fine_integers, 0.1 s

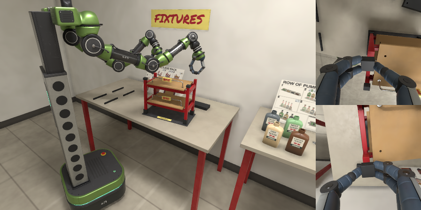R 763 -382 1102, -3 5 -100, -47 88 5, 21, tips 0 -20 145, 12 18 146, -12 18 145. L 604 -81 1102, -17 -5 -98, 46 -89 -4, 21, tips 0 18 144, 12 -21 146, -12 -19 146. Base. Camera -227 -1309 1477, 52 73 -44, 82 -57 1
76259,-38214,110232,7528,-30340,-790,2075,0,-1955,14496,1151,1836,14554,-1152,1823,14548,60448,-8065,110224,30347,7512,-2793,2122,0,1811,14438,1151,-2100,14595,-1152,-1943,14632,0,0,0

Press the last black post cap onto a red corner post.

76317,-38527,107999,7524,-30335,-798,563,0,539,13401,1152,-324,13623,-1151,-342,13608,60461,-8517,107937,30349,7513,-2806,605,0,123,13783,1151,-725,14107,-1151,-56,13931,-4,-1,-1
